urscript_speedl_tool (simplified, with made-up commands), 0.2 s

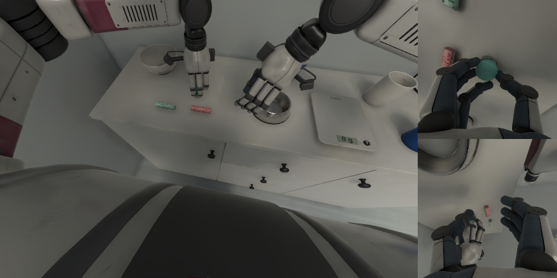R 110 300 294, -44 90 4, -20 -6 -98, 50, tips 0 -35 145, 23 33 147, 0 33 146, -23 33 147. L -37 368 409, -1 100 0, -14 0 99, 31, tips 0 23 143, 23 -21 147, 0 -26 147, -23 6 140. Camera 404, 0 89 46, 100 0 0

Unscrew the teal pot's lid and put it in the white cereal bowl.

right: speedl(in_tool([0.000, 0.000, 0.000, 0.00, 0.00, 0.00]), a=5)
right: rq_move(154)
right: set_thumb([0.000, 0.000, 0.000])
right: set_index([0.000, 0.000, 0.000])
right: set_middle([0.000, 0.000, 0.000])
right: set_ring([0.000, 0.000, 0.000])
left: speedl(in_tool([0.005, 0.001, -0.064, 0.00, 0.00, 0.00]), a=5)
left: rq_move(222)
left: set_thumb([0.000, 0.000, 0.000])
left: set_index([0.000, 0.000, 0.000])
left: set_middle([0.000, 0.000, 0.000])
left: set_ring([0.000, 0.000, 0.000])
